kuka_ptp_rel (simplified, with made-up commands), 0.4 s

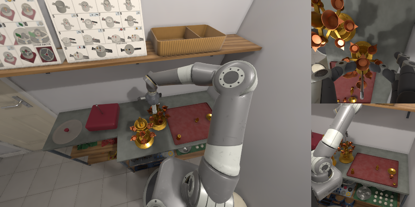R joints 2 42 57 102 -61 69 22, 479 353 250, 1 1 -100, 86 51 2, 31, tips 0 -29 158, 30 96 176, 0 25 160, -30 95 176. Torso joints 844. Base. Head 18 50. Camera 13 180 908, 61 19 -77, 30 -95 0

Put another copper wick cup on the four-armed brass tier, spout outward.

PTP_REL {A1 0.01, A2 0.51, A3 -0.37, A4 0.28, A5 0.13, A6 -1.18, A7 1.18}
GRIP(16.7)
